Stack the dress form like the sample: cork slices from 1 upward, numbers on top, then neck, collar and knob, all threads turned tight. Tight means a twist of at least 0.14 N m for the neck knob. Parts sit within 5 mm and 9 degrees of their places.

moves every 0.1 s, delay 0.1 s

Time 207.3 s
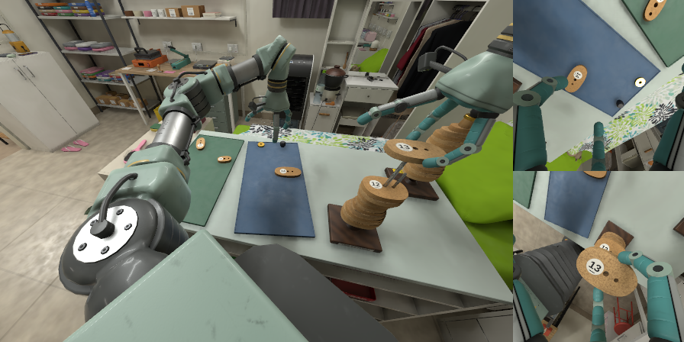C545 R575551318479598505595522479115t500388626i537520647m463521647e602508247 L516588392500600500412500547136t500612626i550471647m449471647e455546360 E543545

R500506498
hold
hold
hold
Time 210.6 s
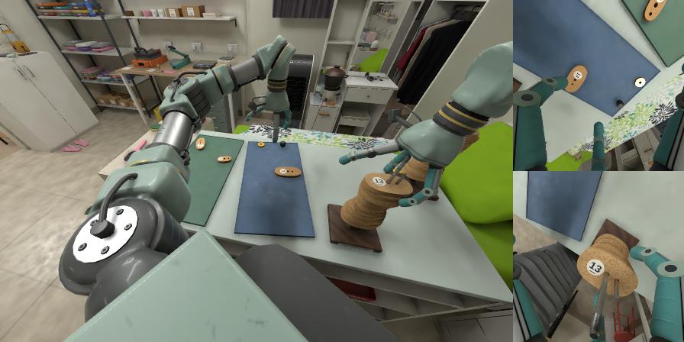C545 R575576318479598505595522479136t500388626i551529646m449529646e610523248 L516588392500600500412500547136t500612626i550471647m449471647e455546360 E543545

Rm503498500
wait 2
R496494499 L503503496500499500500
R493487500 L506509493500497500500
R491472500 L513520487500491499500
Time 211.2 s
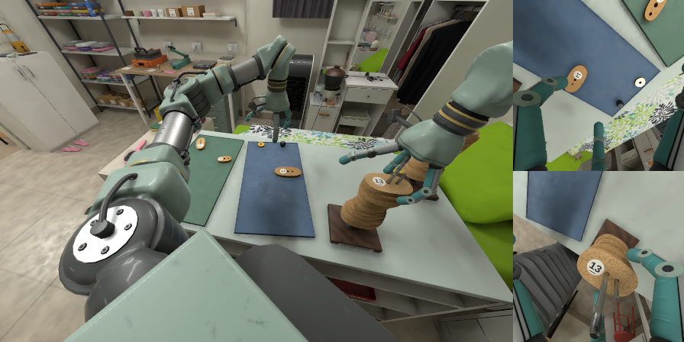C545 R575576318479598505595522479131t500388626i547527646m453527646e610523248 L516588391500600500412500547136t500612626i550471647m449471647e455547361 E543545

R494460499499501500500 L518530482500485499500
R512452494495508499500 L525542477500477499500
R534452489489518498500 L528549474500473499500
R554460484484529497500 L526550476500475499500
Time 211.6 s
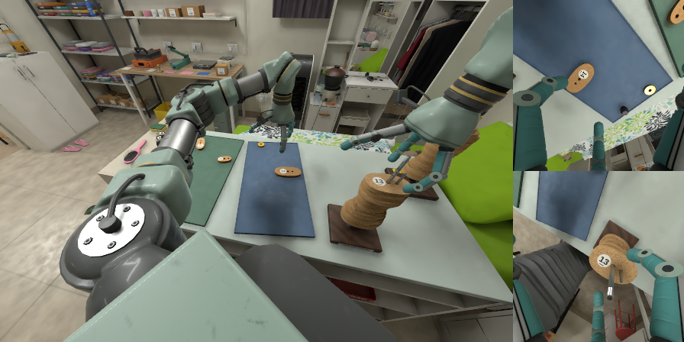C545 R574564318479598503595521476131t500388626i547527646m453527646e606515248 L522599386500600500405501532136t500612626i550471647m449471647e458555361 E543545

R562470480482536495500 L521545480500481499500
R567480476484541492500 L512533488500489499500
R569485472487543490500 L505522493
R570489467492544488500 L501510497
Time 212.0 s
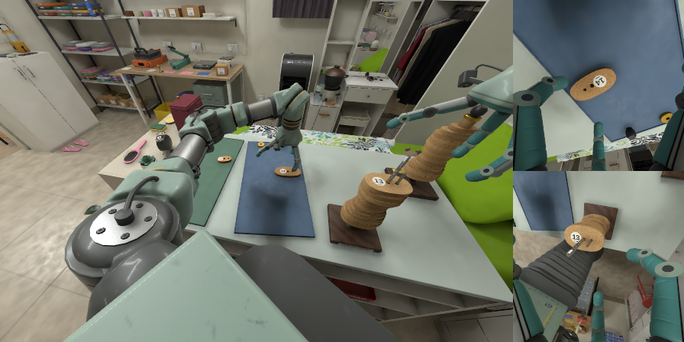C545 R595552312483598491578508438131t500388626i547527646m453527646e600506247 L530615379501600500400501507136t500612626i550471647m449471647e462568360 E543545

R569492463496544487500
R568494459502543487500
R565496457506540488500
R556497458507531491500
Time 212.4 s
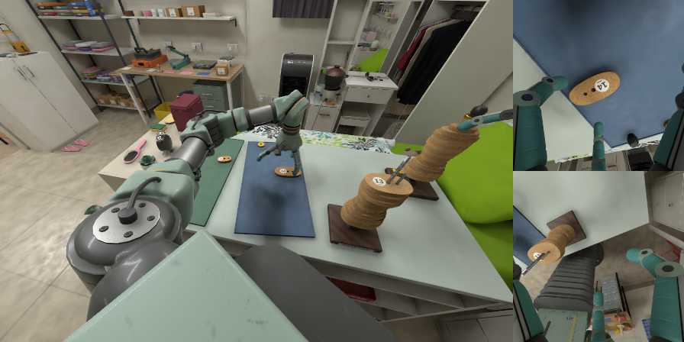C545 R620549300492599491534495406131t500388626i547527646m453527646e606504237 L530618379502600500400502506136t500612626i550471647m449471647e462570360 E543545

R546497463505520494500
R532498472503510497500 L499499499
R520498481
R509498490
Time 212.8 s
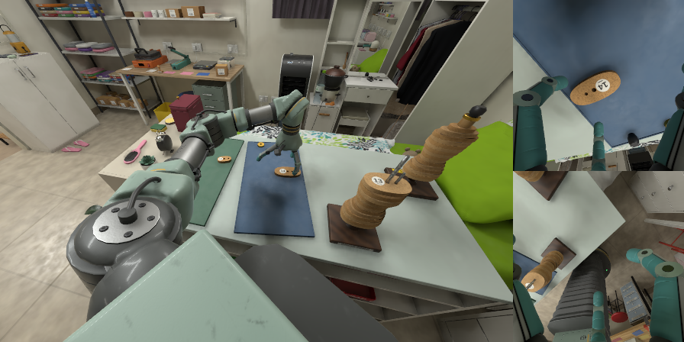C545 R638549287499600500504500400131t500388626i547527646m453527646e614505222 L530618379502600500400502506136t500612626i550471647m449471647e461570360 E543545

hold
hold
hold
hold
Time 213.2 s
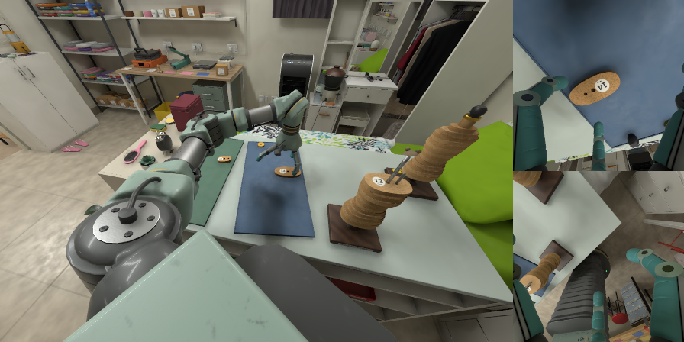C545 R640548285500600500503500400131t500388626i547527646m453527646e615505220 L530619379502600500400502506136t500612626i550471647m449471647e461570360 E543545

hold
hold
R498500499
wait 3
Li492504500m509505500
hold
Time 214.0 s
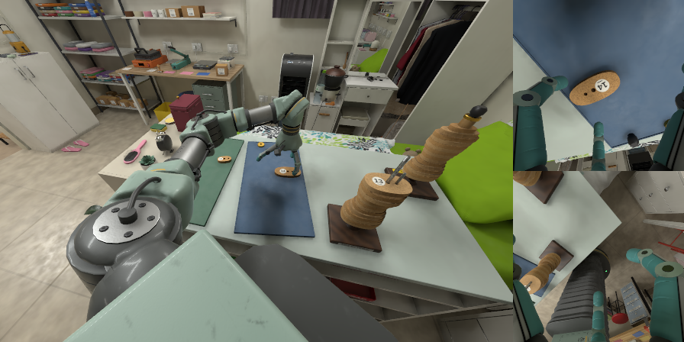C545 R640548285500600500503500400131t500388626i547527646m453527646e615505220 L530618379502600500400502506136t500612626i550471647m449471647e461570360 E543545

hold
hold
Lm501500500
hold
hold
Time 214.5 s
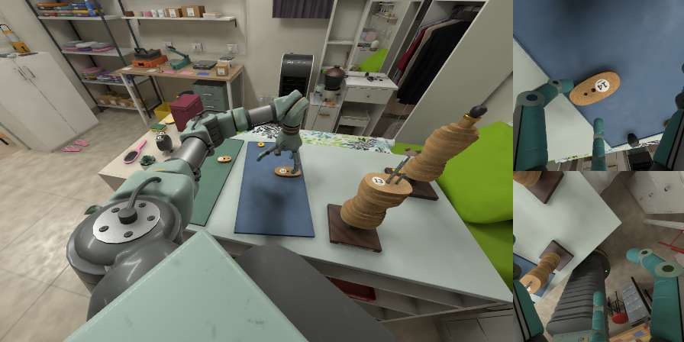C545 R640548285500600500503500400131t500388626i547527646m453527646e615505220 L530618379502600500400502506124t500612626i543475647m458476647e461570360 E543545

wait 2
L499507500
L499517500e504515497
L499524500
L500525499501499500500
L500519499
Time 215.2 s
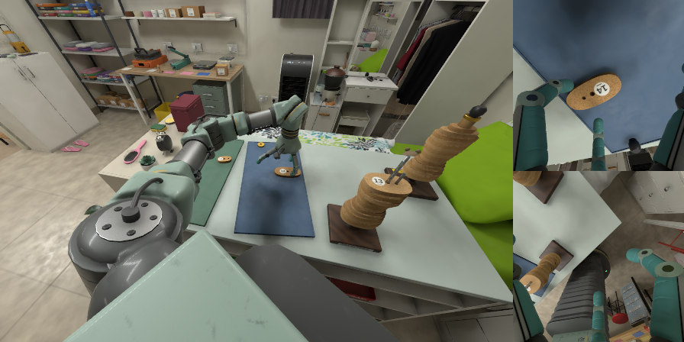C545 R640549285500600500503500400131t500388626i547527646m453527646e615505220 L530624379502600500400502506124t500612626i543475647m458476647e462574359 E543545

L500513499
L499505499500500500500
hold
hold
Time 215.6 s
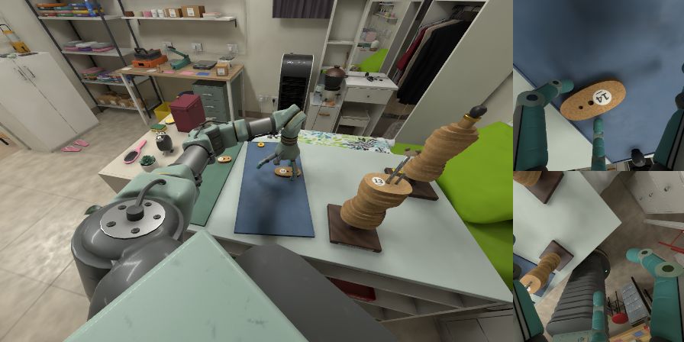C545 R640549285500600500503500400131t500388626i547527646m453527646e615505220 L530630379502600500400502506124t500612626i543475647m458476647e461577358 E543545

hold
Li487508500m513508500
hold
hold
Li494503500
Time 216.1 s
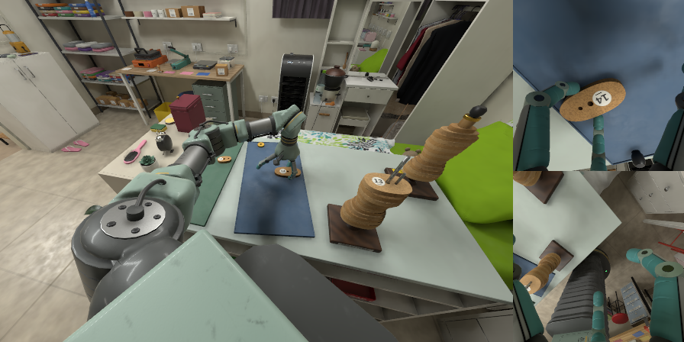C545 R640549285500600500503500400131t500388626i547527646m453527646e615505220 L530630379502600500400502506110t500612626i534481647m467481647e461577358 E543545

Li491503499m508503499
Li487504498m511503498
Li485504497m514503497
Li482504496m517502496
Li480503495m520502495
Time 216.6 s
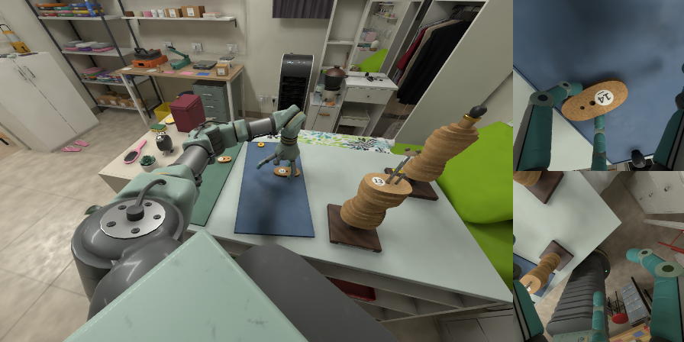C545 R640549285500600500503500400131t500388626i547527646m453527646e615505220 L530630379502600500400502506107t500612626i532484647m467483647e461577358 E543545

Li479502494m523502494
hold
hold
L500493499
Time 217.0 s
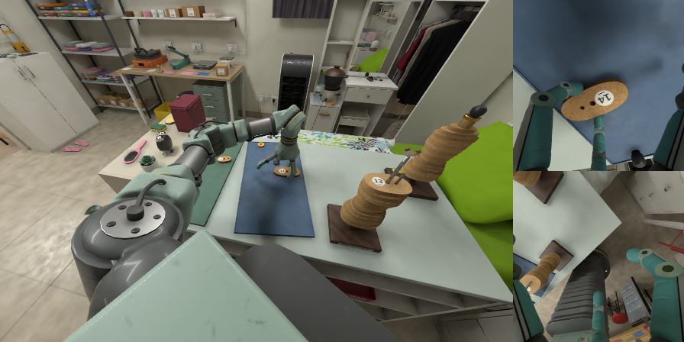C545 R640549285500600500503500400131t500388626i547527646m453527646e615505220 L530630379502600500400502506107t500612626i532484647m467483647e461577358 E543545

L501485498
L502470497
L505456494
L512442487500501500500e514463507
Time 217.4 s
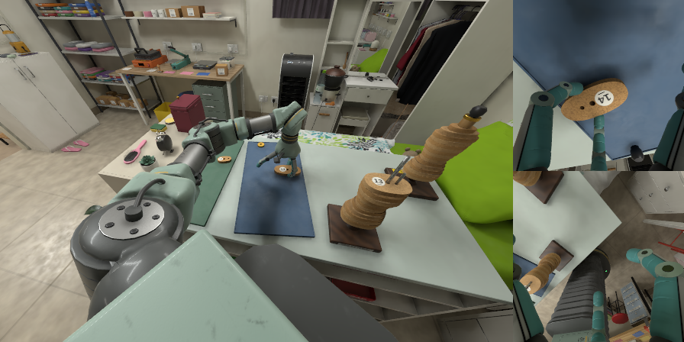C545 R640549285500600500503500400131t500388626i547527646m453527646e615505220 L530626379502600500400502506107t500612626i532484647m468482647e462575359 E543545

L518435478e519457506
L524433469500503500500
L525434463500503500500e528454502
L527435460500504500500e531454498
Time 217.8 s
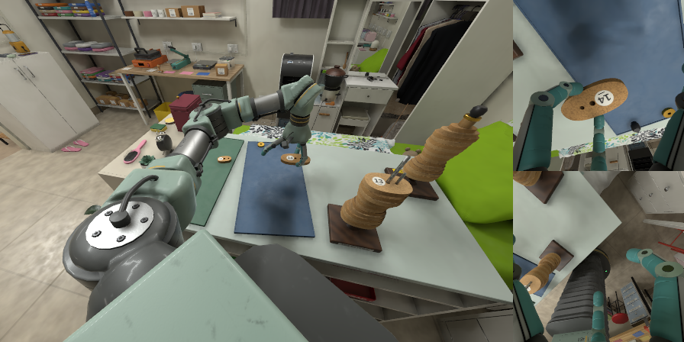C545 R640548285500600500503500400131t500388626i547527646m453527646e615505220 L535604373502600500400502507107t500612626i532484647m468482647e467561361 E543545

L526435459500504500500
L526436459500504500500e535451491
L526436459500504500500e533451488
L527436460500504500500e535451484
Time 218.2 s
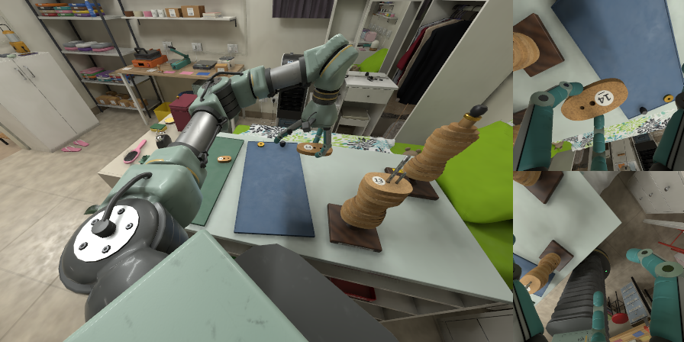C545 R640548285500600500503500400131t500388626i547527646m453527646e614505220 L545581359502600501401502512107t500612626i532484647m468482647e477544360 E543545

L529437460499504500500e539451479
L531439460499504500500e541455475
L534442458500504500500e541453469
L537450454500504500500e543457464
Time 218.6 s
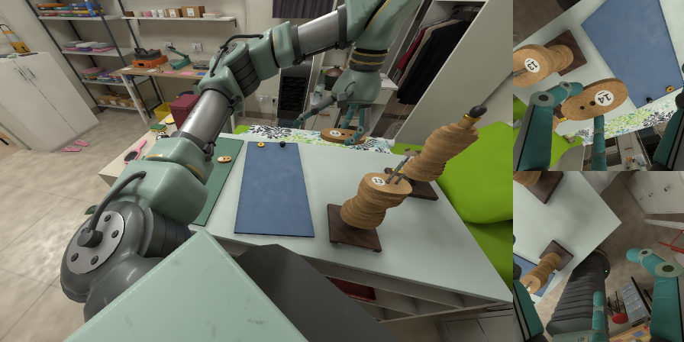C545 R640549285500600500503500400131t500388626i547527646m453527646e614505220 L555559345501600500401501517107t500612626i532484647m468482647e489526353 E543545

L539461450500504500500e544465462
L536481450
L530498455
L520509467500501499500
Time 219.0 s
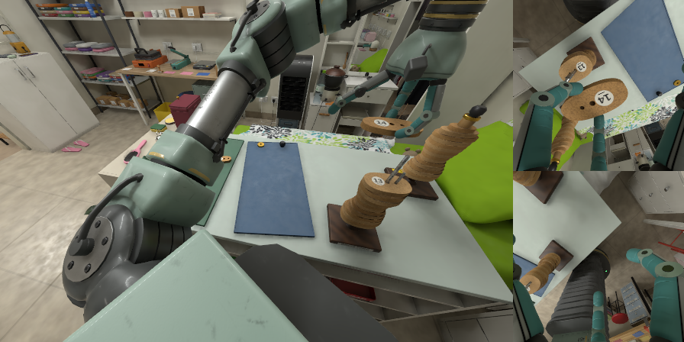C545 R640549285500600500503500400131t500388626i547527646m453527646e614505220 L569545328501600500402501521107t500612626i532484647m468482647e504513340 E543545

R498499500 L511510480
L504506490
hold
hold
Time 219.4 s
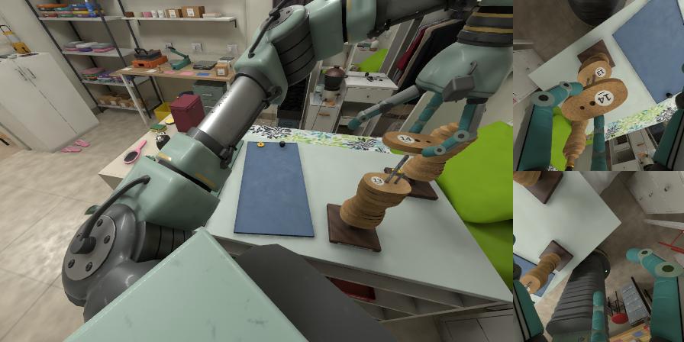C545 R640549285499600500503500400131t500388626i547527646m453527646e614505220 L575548319502600500402501522107t500612626i532484647m468482647e511515337 E543545

hold
hold
hold
hold
L497499501
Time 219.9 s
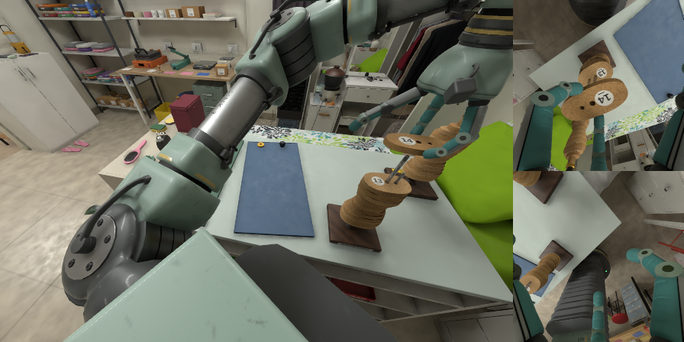C545 R640549285500600500503500400131t500388626i547527646m453527646e614505220 L575548319502600500403502522107t500612626i532484647m468482647e511516337 E543545

hold
L497499501
hold
hold
L498499500
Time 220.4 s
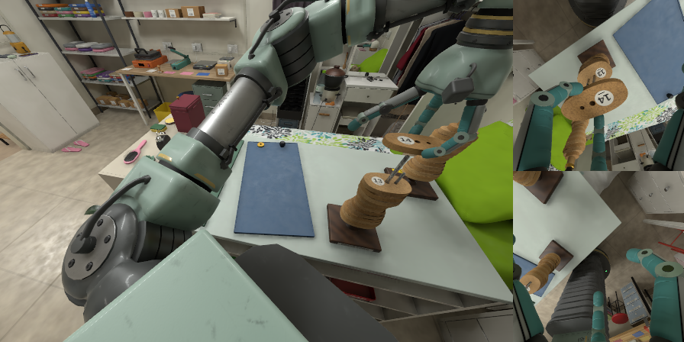C545 R640549285500600500503500400131t500388626i547527646m453527646e614505220 L575548319502600500403502522107t500612626i532484647m468482647e511516338 E543545

hold
L498500499500499500500
L499502498500497500500
L500505497
L500508498500497500500
L499510499
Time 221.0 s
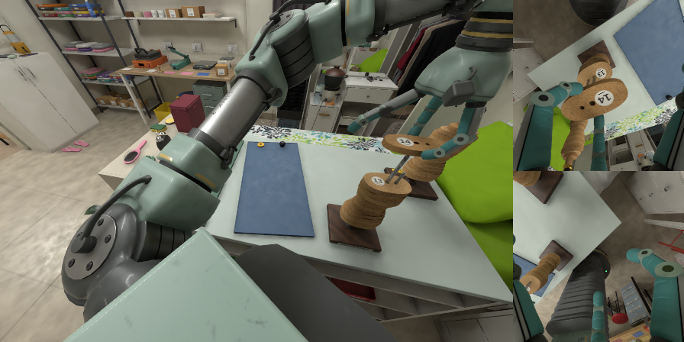C545 R640549285500600500503500400131t500388626i547527646m453527646e614505220 L575549319502600500402502520107t500612626i532484647m468482647e511516338 E543545

L498510500
L498509500
L498507499
L498505499
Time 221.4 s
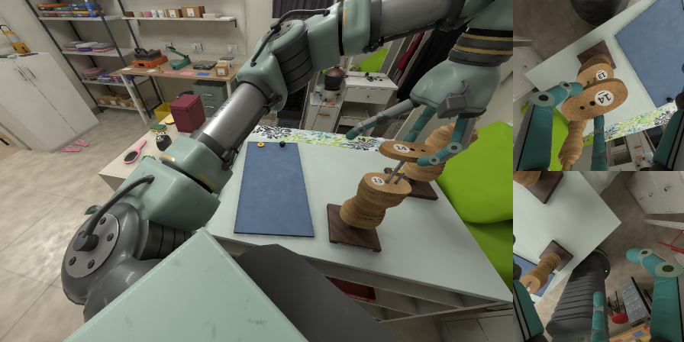C545 R640549285500600500503500400131t500388626i547527646m453527646e614505220 L575553319502600500402501518107t500612626i532484647m468482647e512519339 E543545

hold
hold
hold
L498506500
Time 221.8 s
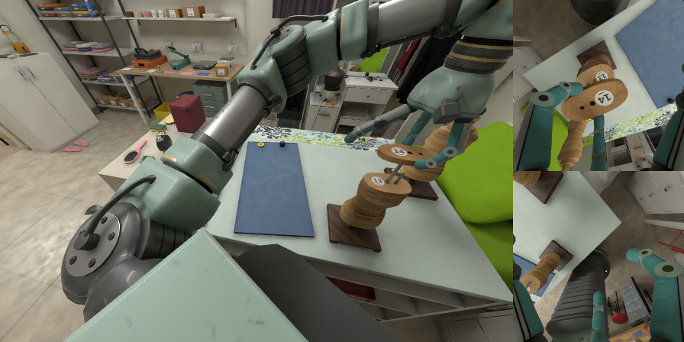C545 R640549285500600500503500400131t500388626i547527646m453527646e614505220 L575555319502600500402502518107t500612626i532484647m468482647e512521340 E543545

L499514500
L499521500
L499523500
L498521500
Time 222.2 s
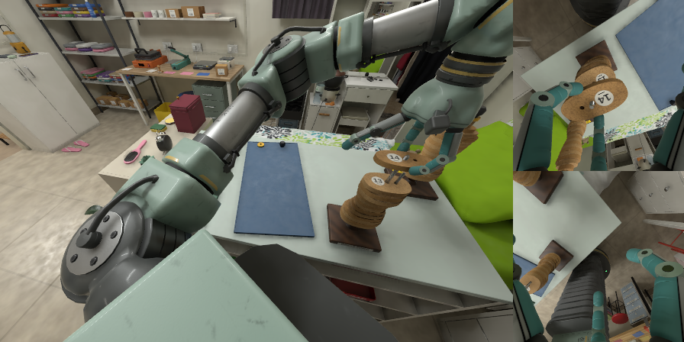C545 R640549285500600500503500400131t500388626i547527646m453527646e614505220 L575560319501600500402501518107t500612626i532484647m468482647e512524341 E543545

L498516499
L498509499
hold
hold
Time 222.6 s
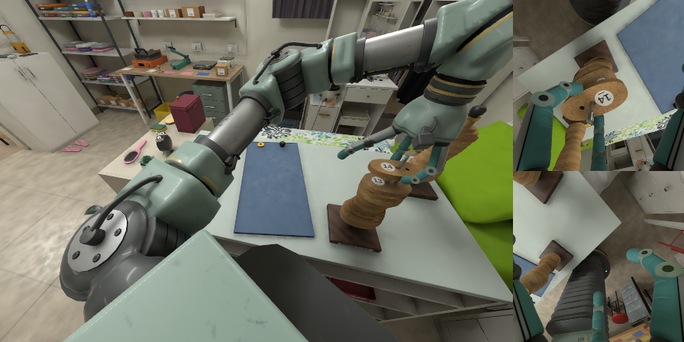C545 R640549285500600500503500400131t500388626i547527646m453527646e614505220 L575566318502600500402502518107t500612626i532484647m468482647e512529343 E543545

hold
L499504500
L499510500
L498514500
L498514500
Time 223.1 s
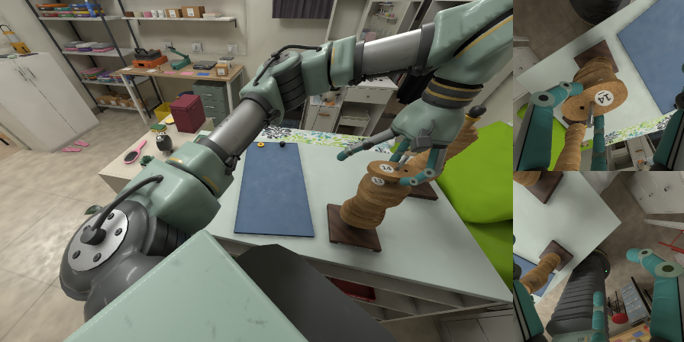C545 R640549285500600500503500400131t500388626i547527646m453527646e614505220 L575568319502600500402501518107t500612626i532484647m468482647e512531343 E543545

L498512500
L499511499
L499507499
hold
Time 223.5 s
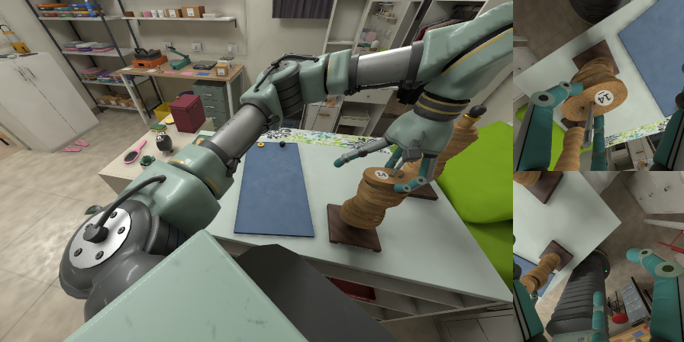C545 R640549285500600500503500400131t500388626i547527646m453527646e614505220 L575573319502600500402502519107t500612626i532484647m468482647e512535344 E543545

hold
hold
Li516491500m485491500
Li517490500m483490500
Li518490500m482490500
